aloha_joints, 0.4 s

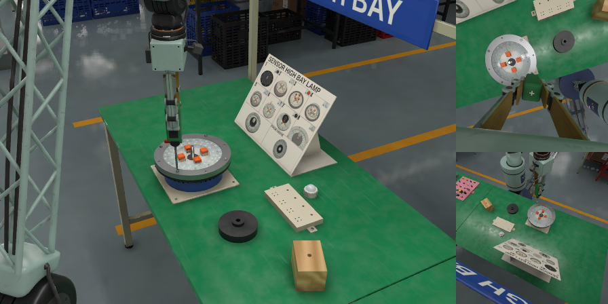R joints 43 20 106 1 55 72, 520 -456 283, 0 1 -100, -90 43 0, 41. Torso joints 34. Camera -592 -102 913, 76 -36 -54, -43 -90 -1
[0.755, 0.345, 1.848, 0.013, 0.954, 1.256, 0.23, 0.034]

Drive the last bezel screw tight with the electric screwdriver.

[0.755, 0.353, 1.854, 0.013, 0.940, 1.254, 0.18, 0.034]
